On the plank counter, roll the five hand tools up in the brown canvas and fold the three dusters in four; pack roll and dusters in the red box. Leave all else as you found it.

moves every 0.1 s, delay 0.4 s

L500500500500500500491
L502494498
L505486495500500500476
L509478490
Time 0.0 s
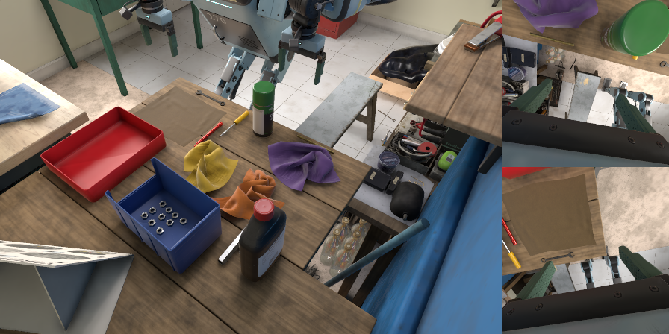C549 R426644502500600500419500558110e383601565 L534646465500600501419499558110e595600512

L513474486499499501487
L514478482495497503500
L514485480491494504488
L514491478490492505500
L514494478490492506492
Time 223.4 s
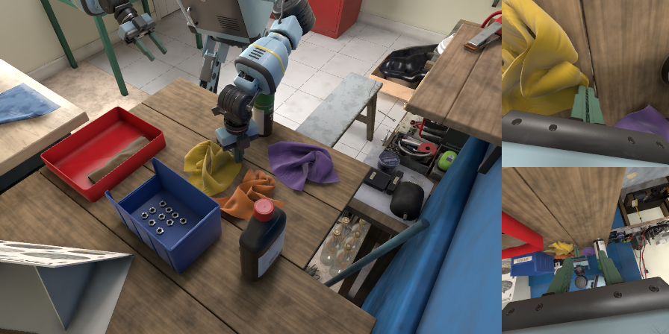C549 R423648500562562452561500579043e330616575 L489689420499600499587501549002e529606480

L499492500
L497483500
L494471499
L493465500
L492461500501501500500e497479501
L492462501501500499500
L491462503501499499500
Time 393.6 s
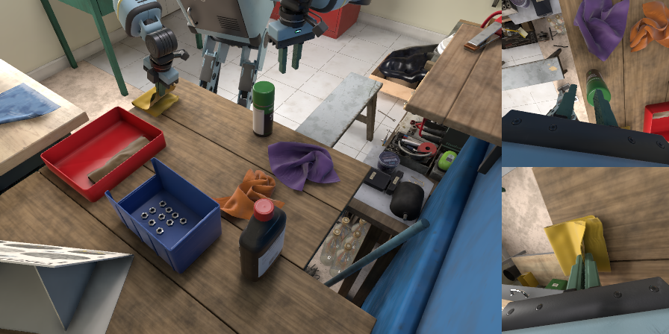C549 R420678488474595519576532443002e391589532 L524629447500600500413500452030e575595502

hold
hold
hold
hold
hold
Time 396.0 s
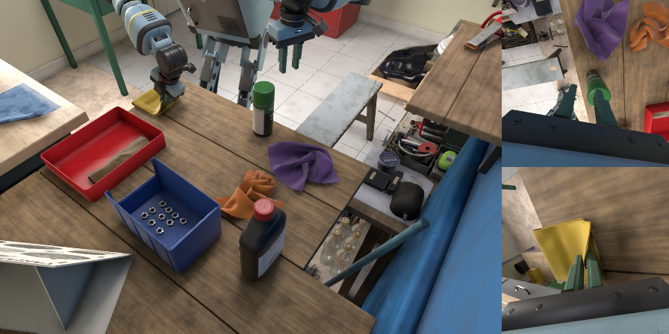C549 R422685487467591524573541445007e396605530 L524629447500600500413500451030e575595502

R502496499
hold
R500500500
hold
R500499500
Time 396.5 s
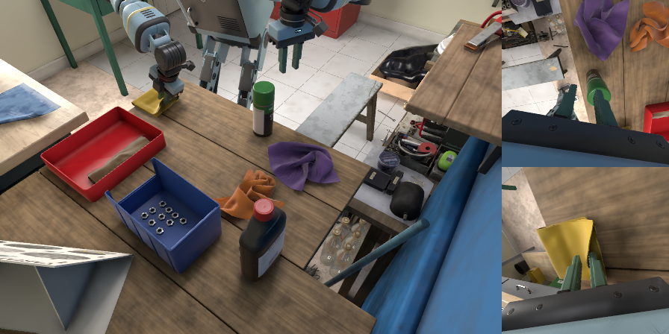C549 R421683487468592524573540445014e395603530 L524629447500600500413500451030e575595502

R503492498501500500500
R505485496500500500505
R503481497497499496500
R498481501494499492504
R493482504492500488500
R491485506491500487504
R490487507490500487500
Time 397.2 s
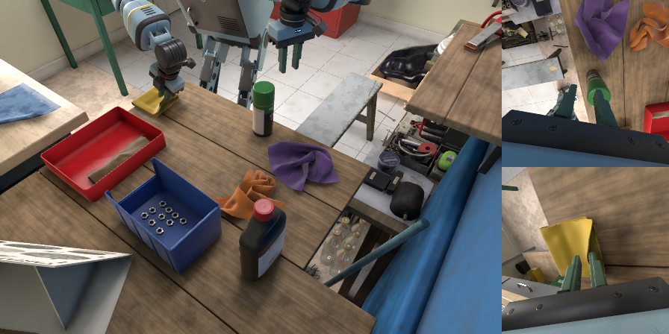C549 R423680486468591524573540445019e396602530 L524629447500600500413500451030e575595502

R490490508490500486503
R487493510490500486500
R485496511491500486503
R484498511491500486500
R485500511491501486503
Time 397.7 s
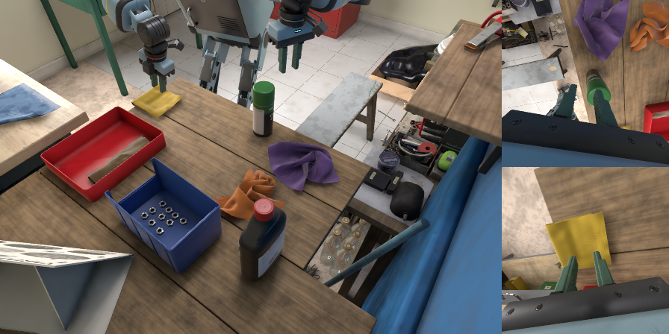C549 R420671488486599510579517441027e376592535 L524629447500600500413500452030e575595502

R485500512490500486500e460504532
R484499512490500487503
R484498511490500487500
R484500512491500487503
R484499511490500486500
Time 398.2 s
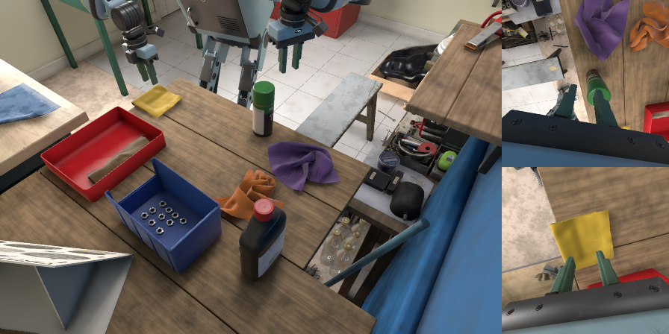C549 R412669494512599491579485441036e352591549 L524629447500600500413500451030e575595502

R485500511490500486500
R487503510490500486500
R489506509490500487503
R491509507490500487500
R492510506490499486500
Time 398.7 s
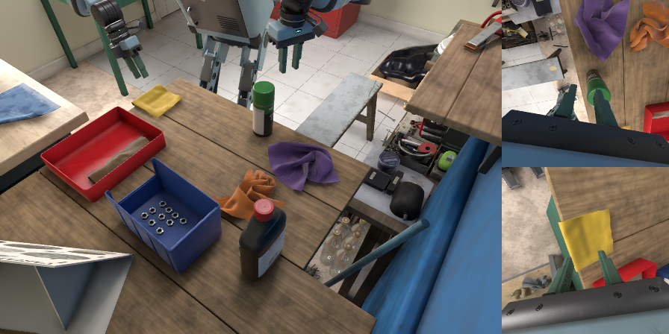C549 R404668500536590473572455446042e333597568 L524629447500600500413500451030e575595502

R492511506491499486500
R492511505490500486500
R493512505490500486500
R492513506490500487504
R493512505490500487500
